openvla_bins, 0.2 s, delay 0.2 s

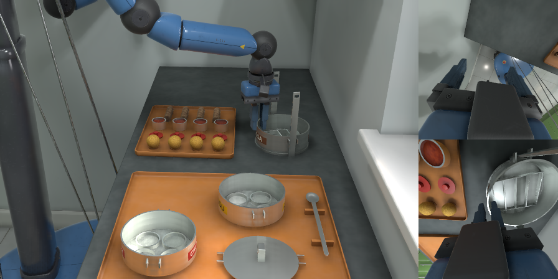R 136 -42 1422, 0 89 45, 98 -8 18, 16. L -215 -449 1812, 13 83 55, 14 53 -84, 94. Base. Camera 1494, 0 -89 -45

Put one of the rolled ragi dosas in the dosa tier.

124 115 128 128 154 141 152 128 128 128 128 128 128 255 128 128 128
